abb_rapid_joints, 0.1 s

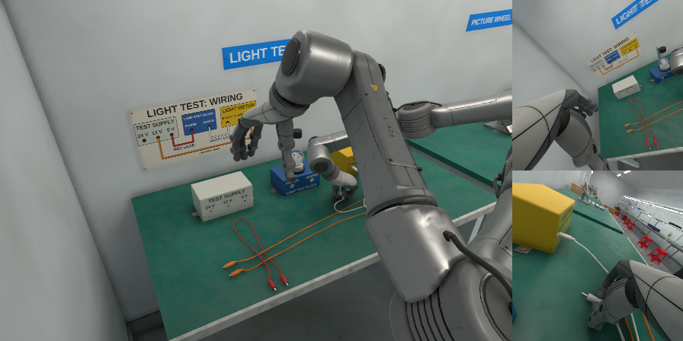R joints 72 5 -82 34 -109 106 -4, 610 -40 1, 10 -9 -99, -64 -77 0, 0, tips 18 41 121, 19 62 122, 7 47 71, -11 44 63. L joints -15 90 49 127 91 -86 34, 448 505 453, 0 0 -100, -100 0 0, 104, tips 9 10 133, 25 -112 135, 7 -113 135, -11 -113 131. Torso joints 768. Base. Camera 45 898 777, 64 -57 -52, -68 -73 -4
T_ROB_R: MoveAbsJ [71.9,5.0,-81.5,33.8,-108.7,106.1,-4.1], vmax, fine, tool0;
T_ROB_R: g_MoveTo 0.0;
T_ROB_R: Set_thumb [18.1,40.7,121.1];
T_ROB_R: Set_index [19.0,61.9,122.2];
T_ROB_R: Set_middle [7.0,46.9,71.5];
T_ROB_R: Set_ring [-10.7,44.2,63.0];
T_ROB_L: MoveAbsJ [-15.3,90.3,49.2,127.2,91.2,-86.1,34.0], vmax, fine, tool0;
T_ROB_L: g_MoveTo 103.7;
T_ROB_L: Set_thumb [8.8,9.9,133.1];
T_ROB_L: Set_index [24.9,-112.5,134.8];
T_ROB_L: Set_middle [6.5,-112.5,135.3];
T_ROB_L: Set_ring [-11.4,-113.2,131.3];
Set_torso [767.7];
Set_base [0.0,0.0,0.0];

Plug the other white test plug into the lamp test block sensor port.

T_ROB_R: MoveAbsJ [71.8,5.0,-81.6,33.7,-108.8,106.0,-4.2], vmax, fine, tool0;
T_ROB_R: Set_thumb [20.1,63.7,110.7];
T_ROB_R: Set_index [23.5,41.6,110.4];
T_ROB_R: Set_middle [7.0,47.4,68.5];
T_ROB_R: Set_ring [-10.7,44.9,61.1];
Set_base [0.2,-0.1,0.0];
